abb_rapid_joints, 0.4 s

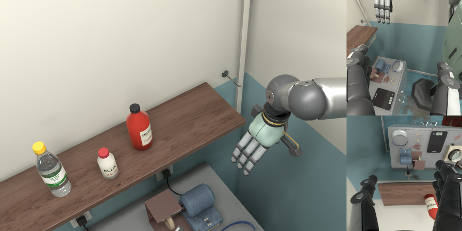R joints 158 22 -119 105 -71 52 73, 457 -100 1493, 15 4 -99, -10 100 2, 113, tips 0 -64 148, 23 67 149, 0 67 149, -23 67 149. L joints 81 119 -39 143 -16 60 -162, 285 202 1533, 25 -86 -44, -97 -21 -14, 126, tips 0 76 145, 23 -74 147, 0 -74 147, -23 -74 147. Torso joints 945. Camera 46 344 2282, 60 -30 -74, -52 -85 -8
T_ROB_R: MoveAbsJ [158.1,22.3,-118.9,104.9,-71.3,51.7,72.6], vmax, fine, tool0;
T_ROB_R: g_MoveTo 113.4;
T_ROB_R: Set_thumb [0.0,-64.5,148.4];
T_ROB_R: Set_index [23.0,66.7,148.6];
T_ROB_R: Set_middle [0.0,66.7,148.6];
T_ROB_R: Set_ring [-23.0,66.7,148.6];
T_ROB_L: MoveAbsJ [80.9,119.1,-39.3,142.5,-16.0,59.9,-161.6], vmax, fine, tool0;
T_ROB_L: g_MoveTo 126.1;
T_ROB_L: Set_thumb [0.0,75.8,144.9];
T_ROB_L: Set_index [23.0,-74.1,146.5];
T_ROB_L: Set_middle [0.0,-74.1,146.5];
T_ROB_L: Set_ring [-23.0,-74.1,146.5];
Set_torso [944.8];

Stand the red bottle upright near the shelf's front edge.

T_ROB_R: MoveAbsJ [151.8,17.2,-119.4,98.6,-61.2,37.9,72.2], vmax, fine, tool0;
T_ROB_R: g_MoveTo 117.8;
T_ROB_R: Set_thumb [0.0,-64.1,147.2];
T_ROB_R: Set_index [23.0,68.1,147.5];
T_ROB_R: Set_middle [0.0,68.1,147.5];
T_ROB_R: Set_ring [-23.0,68.1,147.5];
T_ROB_L: MoveAbsJ [81.2,119.3,-39.5,142.7,-15.8,59.9,-161.6], vmax, fine, tool0;
Set_torso [945.7];
